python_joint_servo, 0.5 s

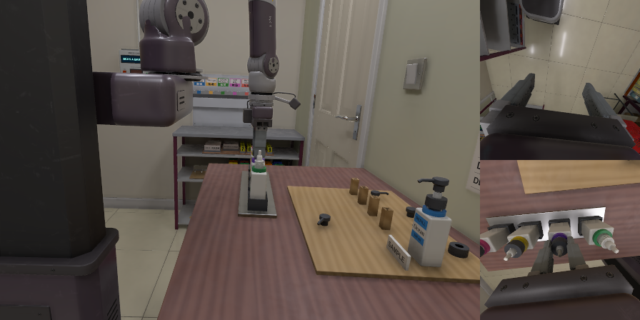R joints 48 11 52 111 0 6 -141, 231 -377 132, 0 0 -100, -100 -5 0, 29. L joints 9 29 1 110 0 40 -9, 442 246 273, 0 0 -100, 0 100 0, 94. Torso joints 841. Base. Camera -554 -312 310, 97 -2 -25, -1 -100 4
right.servo_j([0.835, 0.200, 0.900, 1.930, 0.001, 0.112, -2.460])
right.gripper.move(0.029)
left.servo_j([0.149, 0.505, 0.019, 1.927, 0.000, 0.692, -0.150])
left.gripper.move(0.094)
torso.move(0.841)
base.move(0.000, 0.000, 0.000)

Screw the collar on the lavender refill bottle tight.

right.servo_j([0.836, 0.185, 0.932, 1.908, 0.001, 0.117, -1.284])
right.gripper.move(0.000)
left.servo_j([0.149, 0.511, 0.009, 1.933, 0.000, 0.688, -0.150])
torso.move(0.842)
